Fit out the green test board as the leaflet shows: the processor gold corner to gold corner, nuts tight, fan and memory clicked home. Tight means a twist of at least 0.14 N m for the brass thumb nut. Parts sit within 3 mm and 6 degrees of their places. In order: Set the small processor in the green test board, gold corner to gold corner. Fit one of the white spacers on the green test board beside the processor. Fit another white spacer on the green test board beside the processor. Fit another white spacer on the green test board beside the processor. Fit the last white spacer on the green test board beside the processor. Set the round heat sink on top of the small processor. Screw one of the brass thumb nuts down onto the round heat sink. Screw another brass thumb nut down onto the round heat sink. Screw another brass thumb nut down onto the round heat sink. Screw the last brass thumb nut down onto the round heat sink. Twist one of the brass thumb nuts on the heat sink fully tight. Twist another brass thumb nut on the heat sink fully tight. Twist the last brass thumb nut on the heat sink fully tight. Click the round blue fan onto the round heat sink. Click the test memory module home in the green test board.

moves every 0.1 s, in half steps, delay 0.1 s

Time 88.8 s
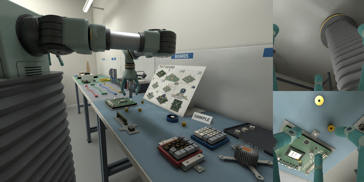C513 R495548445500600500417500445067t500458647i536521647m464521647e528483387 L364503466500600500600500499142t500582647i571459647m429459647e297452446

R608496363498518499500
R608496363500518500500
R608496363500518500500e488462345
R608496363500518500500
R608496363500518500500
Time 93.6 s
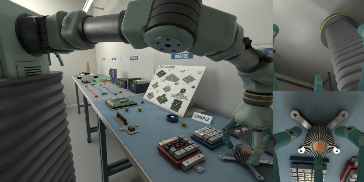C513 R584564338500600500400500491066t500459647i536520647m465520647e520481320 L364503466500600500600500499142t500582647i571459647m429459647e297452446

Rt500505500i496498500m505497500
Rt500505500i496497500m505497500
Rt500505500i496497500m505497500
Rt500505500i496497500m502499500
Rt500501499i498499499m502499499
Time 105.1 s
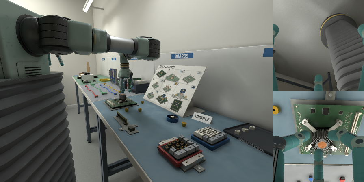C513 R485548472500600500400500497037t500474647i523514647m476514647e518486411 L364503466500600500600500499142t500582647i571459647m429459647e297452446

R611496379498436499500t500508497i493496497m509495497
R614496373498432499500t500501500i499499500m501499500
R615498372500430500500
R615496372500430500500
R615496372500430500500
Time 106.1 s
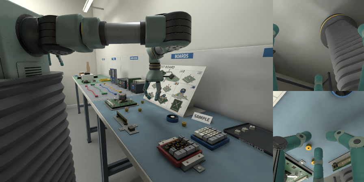C513 R529548426500600500438500422031t500477647i521512646m479512647e531477358 L364503466500600500600500499142t500582647i571459647m429459647e297452446

R615498372501428498500e480478400
R614502373501430498500
R602512387500436500500
R586524403500444500500
R561534431498456499500
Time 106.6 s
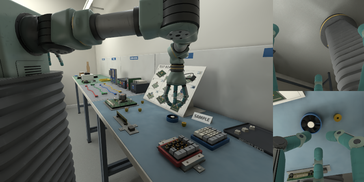C513 R550549403500600500478500403031t500477647i521512646m479512647e528472339 L364503466500600500600500499142t500582647i571459647m429459647e297452446

R540540453499466497500
R522536473501476498500
R509530484501484498500
R502516492500490500500
hold
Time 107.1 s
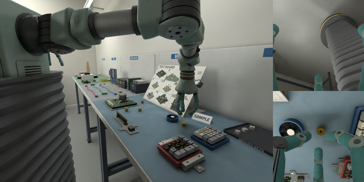C513 R557556395500600500497500400031t500477647i521512646m479512647e527472336 L364503466500600500600500499142t500582647i571459647m429459647e297452446

R499500497
hold
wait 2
R497508496
R497520494
R495538493e504518509
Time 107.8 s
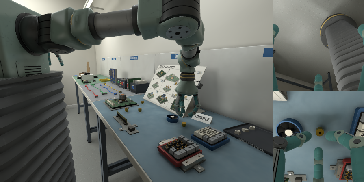C513 R557557395500600500499500400031t500477647i521512646m479512647e527472336 L364503466500600500600500499142t500582647i571459647m429459647e297452446

R497550494e505522512
R496552495
R497546496
R497534498
R497522498
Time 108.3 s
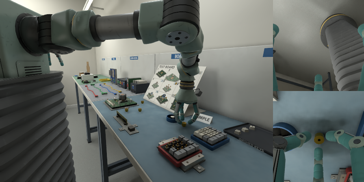C513 R557566394500600500499500400031t500477647i521512646m479512647e527475338 L364503466500600500600500499142t500582647i571459647m429459647e297452446

hold
hold
hold
hold
Rt500505500i497499500m504498500
Ri496498500
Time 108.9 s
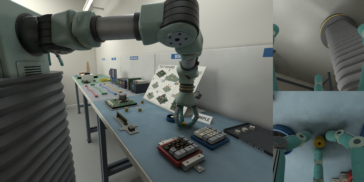C513 R557569394500600500499500400031t500477647i521512646m479512647e528476339 L364503466500600500600500499142t500582647i571459647m429459647e297452446

Rt500506500m504498500
Rt500505500i496498500m504497500
Rt500505500i496498500m504497500
Rt500505500i496498500m504497500
Rt500501500i501500500m502499500
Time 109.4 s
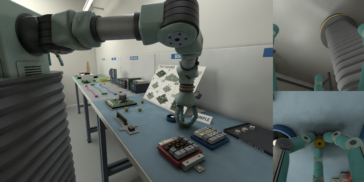C513 R557569394500600500499500400017t500485647i516509647m485508647e528476339 L364503466500600500600500499142t500582647i571459647m429459647e297452446

Rt500504498i495497498m506497497
Rt500508496i490494495m511494494
Rt500510495i488493494m512493493
Rt500507496i491495495m509495495
hold
Ri491495495m509494495
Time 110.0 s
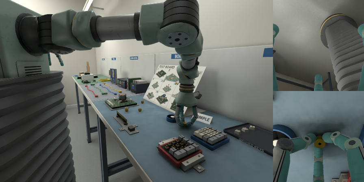C513 R557569394500600500499500400015t500486646i515508646m486508646e528476339 L364503466500600500600500499142t500582647i571459647m429459647e297452446

Rt500507497m510494495
hold
Rt500508496i490495495
Rm511494494
R498494499t500509496
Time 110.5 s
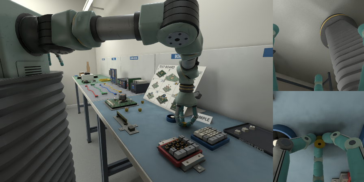C513 R557569394500600500499500400015t500486646i514508646m486508646e528476339 L364503466500600500600500499142t500582647i571459647m429459647e297452446

R498478499i490494495m512494494
R498456499501498498500
R494428503501482498500i489494495
R486406513500460500500i489494494m512493493e494476485
R466396536500434500500i488494494
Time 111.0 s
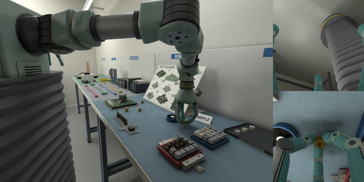C513 R557564394501600500501500400015t500486646i515508646m486508646e527475337 L364503466500600500600500499142t500582647i571459647m429459647e297452446

R446400564500414500500t500509496m513493493
R425426589500402500500t500510495i487493493m513493493
R410454608500398500500
R403476617500396500500e521514585
R398490622500396500500e521524598
